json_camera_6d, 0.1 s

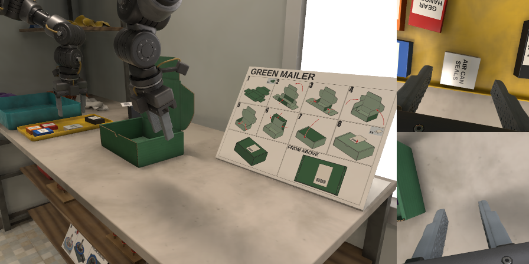R -85 -4 743, 18 80 58, 65 35 -68, 40. L -488 -81 1206, -11 90 41, 76 -19 62, 75. Base. Camera 354, 0 -96 -29
{"right": {"position": [-0.085, -0.004, 0.743], "rotation": [0.744, -0.493, 0.452, 0.645, 0.352, -0.678], "gripper": 0.040}, "left": {"position": [-0.488, -0.081, 1.206], "rotation": [-0.639, -0.383, 0.667, 0.762, -0.192, 0.619], "gripper": 0.075}, "base": [0.000, 0.000, 0.000]}

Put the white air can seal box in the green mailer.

{"right": {"position": [-0.085, -0.004, 0.743], "rotation": [0.744, -0.493, 0.452, 0.645, 0.351, -0.678], "gripper": 0.040}, "left": {"position": [-0.489, -0.056, 1.211], "rotation": [-0.658, -0.383, 0.648, 0.744, -0.203, 0.636], "gripper": 0.075}, "base": [0.000, 0.000, 0.000]}
